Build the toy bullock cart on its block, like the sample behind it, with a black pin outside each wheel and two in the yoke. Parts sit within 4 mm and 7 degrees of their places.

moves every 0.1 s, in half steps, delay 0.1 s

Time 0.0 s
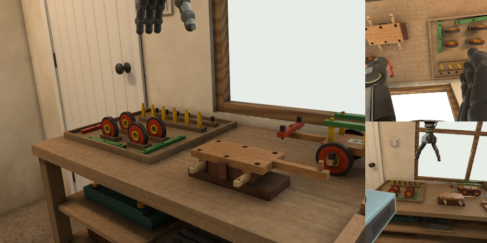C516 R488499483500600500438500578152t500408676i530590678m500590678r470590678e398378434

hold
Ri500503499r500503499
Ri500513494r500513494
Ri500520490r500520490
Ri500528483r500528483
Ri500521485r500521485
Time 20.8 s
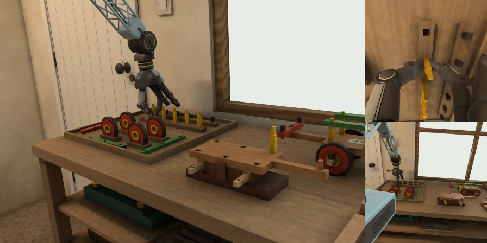C516 R465581579506600507568491573005t500486675i530610669m500514677r470610669e405436508

R500496500
R500482500r500503498
R500466500
R500450500
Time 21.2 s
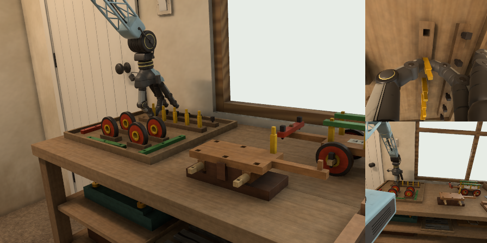C516 R465580579506600507568491573005t500486675i530603674m500514677r470604673e405435508

R501442497
R506434485
R515428469
R528428439
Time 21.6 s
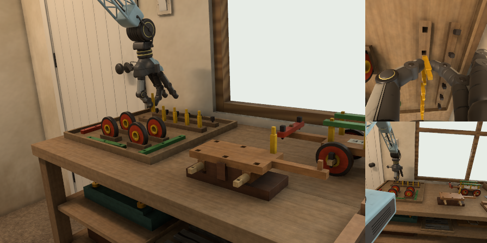C516 R466568578506600507568491573005t500486675i530602674m500514677r470604673e403427505

R538434408498498501500
R547444387
R550456381
R551468378
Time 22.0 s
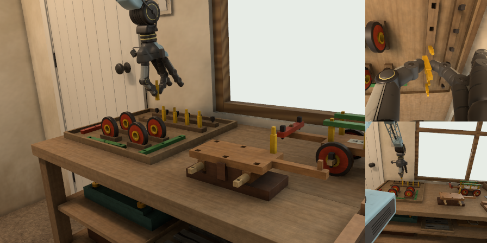C516 R473554561507600507567490574005t500486675i530602674m500514677r470604673e405413492

R552474375500500500500
R553478372e522464433
R553480372
R552486375498498501500
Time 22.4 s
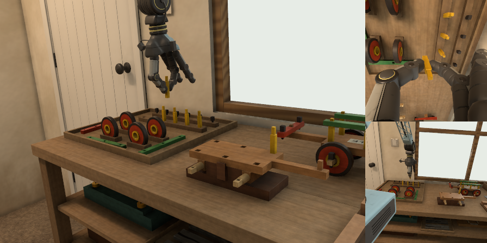C516 R484548536507599508567490574005t500486675i530602674m500514677r470604673e410404477

R554488374
R554492374
R551494373
R552494375
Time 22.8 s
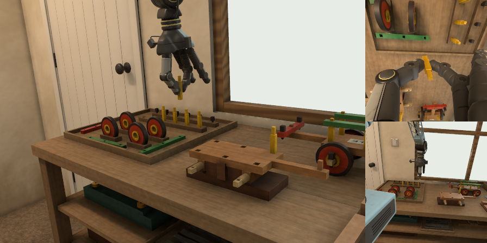C516 R495546509506600507566490574005t500486675i530602674m500514677r470604673e416399463

R553496372
R554500374
R554502374499498498500
R552504375
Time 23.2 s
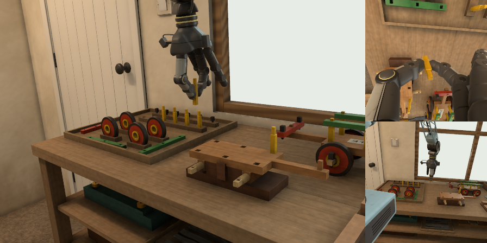C516 R506545483506600507566490574005t500486675i530602674m500514677r470604673e422398448

R551504373
R553506372
R553510372e533516440
R551514373e534522442
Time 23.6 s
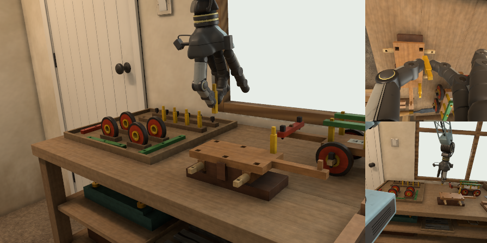C516 R517546456507600507565490575005t500486675i530602674m500514677r470604673e429399434

R551514378e535524439
R546518385e533528440
R543520396499498498500e532528446
R534526417e529530457
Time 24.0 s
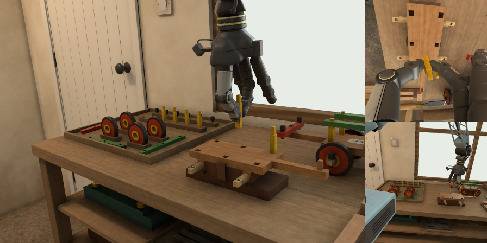C516 R527549431507600507565490575005t500486675i530602674m500514677r470604673e436404422

R527526437e524528466
R515530462e521524479
R507526484e516518491
R501518497e509510500
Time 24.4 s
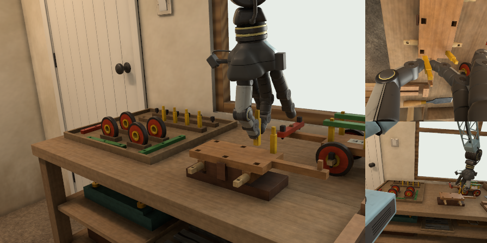C516 R533555417507600507565490576005t500486675i530602674m500514677r470604673e441410414

Re502504503
hold
hold
R496512500504502500500
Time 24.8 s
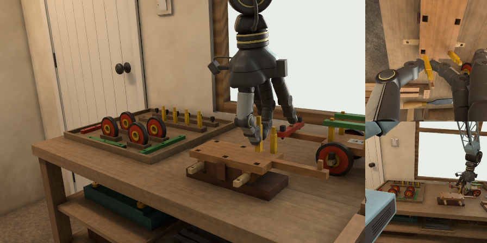C516 R533557416507600507565490576005t500486675i530602674m500514677r470604673e442411414

R492526498506504499500
R492532498508504498500
R496530500506504499500
R497526499505502502500
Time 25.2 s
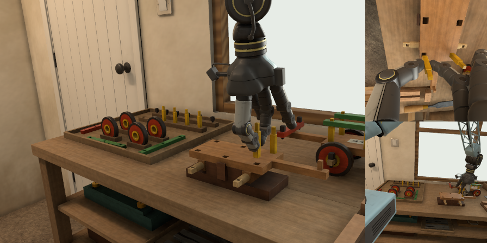C516 R532561416508599510566487574005t500486675i530602674m500514677r470604673e443413411

R500524500
R503520496505500504500
R501522497508500507500t500525487m500460476
R501528497
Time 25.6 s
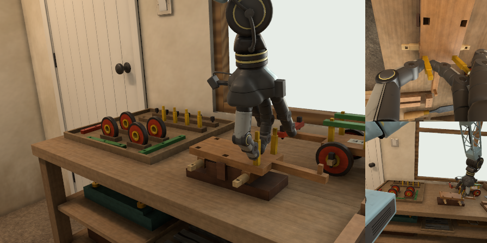C516 R532566416507599513567486573005t500486675i530602674m500514677r470604673e446416408

R500530500502500503500
R499518503
R498506501
R495498503494500494500
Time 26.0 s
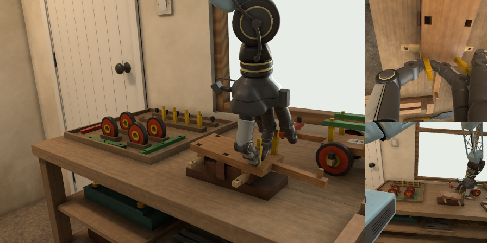C516 R532569416504599516567486573005t500486675i530602674m500514677r470604673e448419406

R492490507489500488500
R492490507
R497492502
R501500497
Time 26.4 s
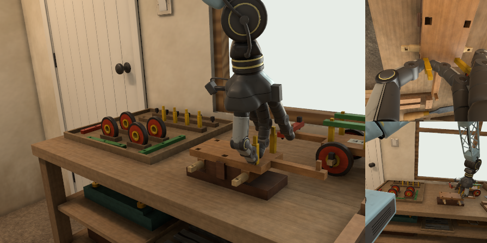C516 R531568417509599511566485573005t500486675i530602674m500514677r470605672e445416410

hold
hold
Rt500519491i500505497m500468483r500502498
Rt500507498i500502499m500488496r500501499
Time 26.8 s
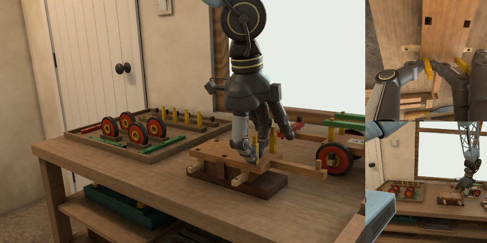C516 R531568417509599511567486573005t500486675i530602674m500514677r470605672e445416410

Rt500499500i500499500m500500501r500501500
Ri500499501m500501500
Rt500500499
Rt500500499i500497502m500500499
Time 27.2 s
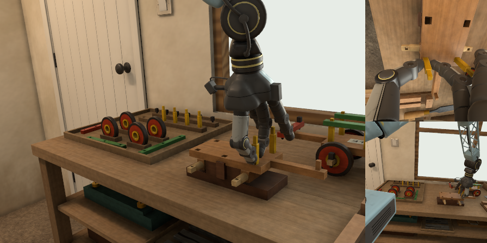C516 R531568417509599511567486573009t500484676i530602674m500516679r470603673e445415410

Rt500496500i500504498m500502499r500504498
Rt500492500i500510493m500506499r500509494
Rt500491501i500509494m500507500r500513491
Rt500494501i500514490m500504501
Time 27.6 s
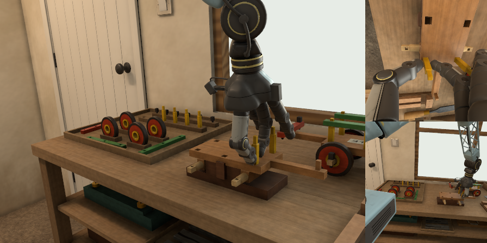C516 R531568417509599511567486573015t500481675i530604673m500519677r470608670e445416410

Ri500511492r500509493
Rt500499500i500515488r500506494
Ri500510492r500506495
Ri500508493r500505496
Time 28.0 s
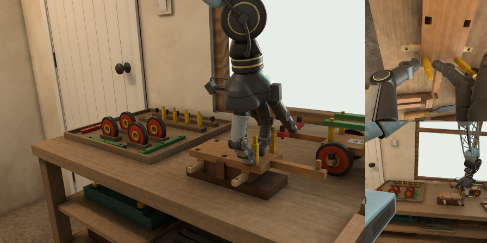C516 R531568417509599511567486573024t500475676i530617664m500523678r470620662e445416410

hold
R500494500r500503497
R500472500
R500444500
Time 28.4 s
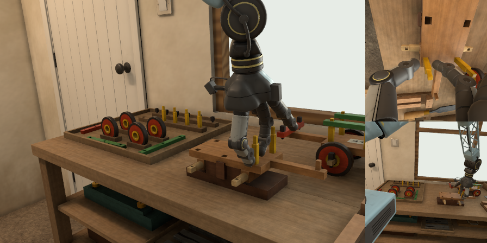C516 R531567417509599511567486573024t500475676i530624657m500523678r470624658e445415410

R500418500
R497412504
R492430523
R483456548
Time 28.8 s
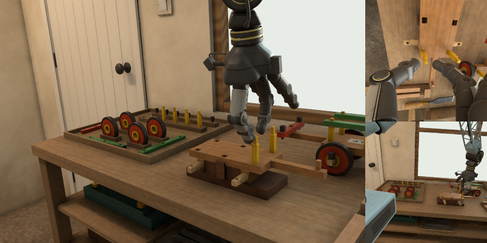C516 R531553417510599511567485573024t500475676i530624657m500523678r470624657e439407410

R472476577
R465486597498500501500
R458490615
R455496625
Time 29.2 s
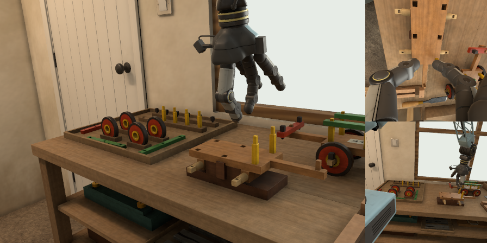C516 R526546431510599511567486573024t500475676i530624657m500523678r470624657e433401418

R454500626498500501500
R454502626e477492579
R454504626499500503500e476496577
R455506628
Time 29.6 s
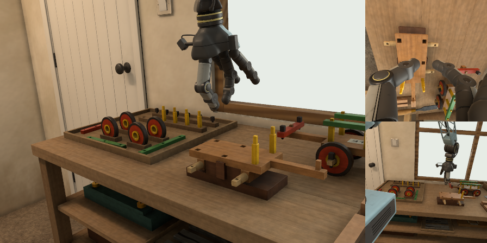C516 R517546457509599510567487573024t500475676i530624657m500523678r470624657e428398433

R455508625
R454508626
R454510626498500501500
R455510628
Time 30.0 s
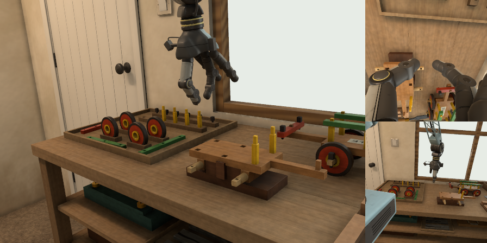C516 R507547483508599509567488573024t500475676i530624657m500523678r470624657e423399448

R455512628
R455514625
R454516624501500502500
R455516625499500503500
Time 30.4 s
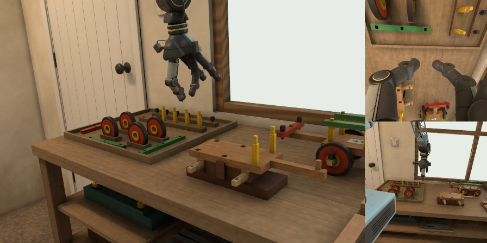C516 R498550510508599508567489573024t500475676i530624657m500523678r470624657e419402464

R454516626
R454520626
R454522624500500500500
R457524620
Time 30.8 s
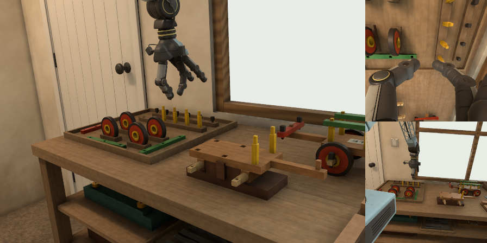C516 R488553537506600507567490573024t500475676i530624657m500523678r470624657e414409479

R459526612500500500500
R461528599
R469528581
R478530563e487538542
